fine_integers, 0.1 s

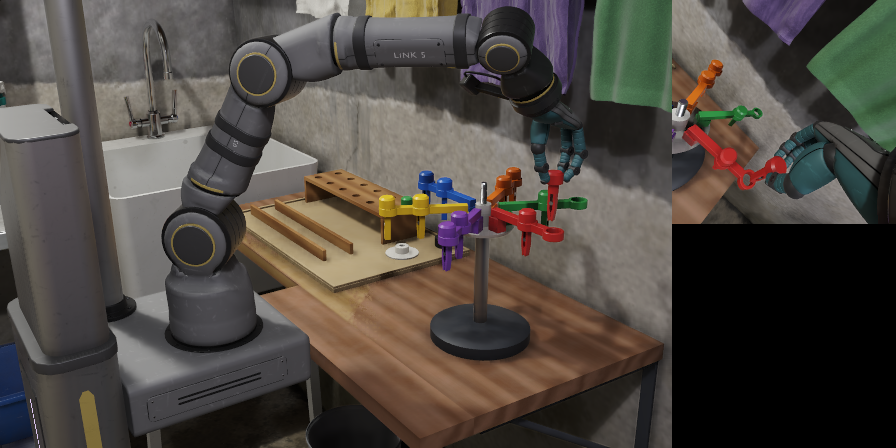R 455 -298 312, 0 0 -100, 100 -1 0, 17, tips 13 24 104, 18 55 105, 3 53 105. Base. Camera -318 -1054 632, 46 82 -34, 86 -50 -3
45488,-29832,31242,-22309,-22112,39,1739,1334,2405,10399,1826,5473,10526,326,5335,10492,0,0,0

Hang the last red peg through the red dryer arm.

45446,-29828,31024,-22309,-22114,43,258,1574,4287,9729,1667,4103,10044,336,4748,10206,2,-1,0
